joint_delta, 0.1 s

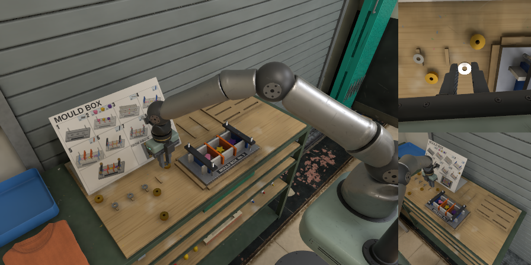R joints -32 56 2 66 -2 58 29, 594 361 84, 0 0 -100, 9 -100 0, 21. Torso joints 534. Camera -15 710 807, 59 -49 -64, -65 -76 0

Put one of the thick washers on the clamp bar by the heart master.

R538444501559500499465480
